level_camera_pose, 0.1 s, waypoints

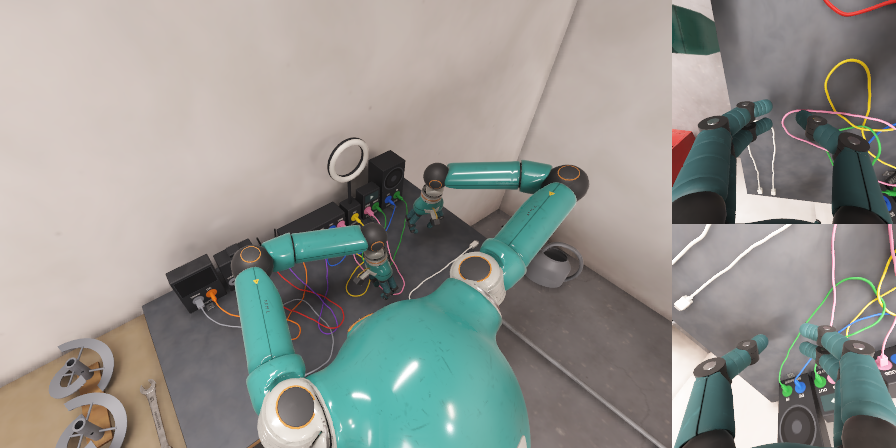R 235 850 797, -3 99 14, -98 0 -18, 34, tips 0 -26 146, 12 25 147, -12 25 146. L 83 891 590, 12 99 2, -60 6 80, 25, tips 0 22 146, 12 -21 147, -12 -20 147. Base. Camera 994, -4 72 69, 100 6 0
R559712449497599514402500482034t500500500i500500500m500500500 L521723398512599502440506580025t500500500i500500500m500500500 B500500500

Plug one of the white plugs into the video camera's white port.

R559712449497599513402500482034m500499500 L521723398512599502440506580026m500499500 B496470500
